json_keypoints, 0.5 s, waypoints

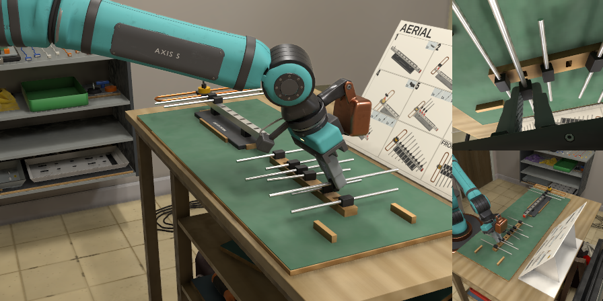R 747 -250 64, 45 -2 -89, 5 100 0, 14. Base. Camera 145 -1099 502, 39 85 -35, 91 -42 -3
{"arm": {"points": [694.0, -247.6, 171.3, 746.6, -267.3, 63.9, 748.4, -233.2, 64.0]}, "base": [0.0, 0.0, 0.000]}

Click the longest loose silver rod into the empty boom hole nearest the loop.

{"arm": {"points": [697.7, -161.0, 221.5, 750.6, -173.6, 114.1, 751.7, -153.5, 114.1]}, "base": [0.1, 0.1, 0.000]}
